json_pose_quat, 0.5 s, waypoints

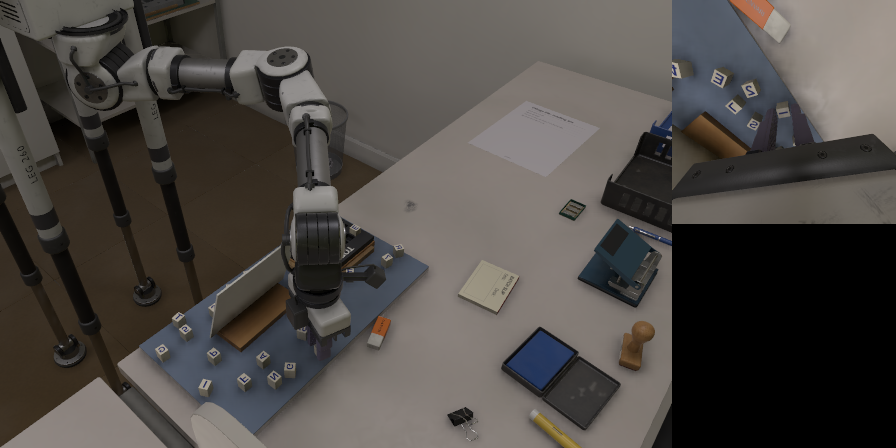R 828 -119 790, 0 0 -100, 90 -44 0, 21. Camera 1153 -535 1494, -44 62 -65, 81 58 1
{"arm": {"position": [0.828, -0.119, 0.790], "rotation": [0.000, 0.850, 0.528, -0.002], "gripper": 0.021}}

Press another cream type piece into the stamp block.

{"arm": {"position": [0.828, -0.119, 0.786], "gripper": 0.000}}
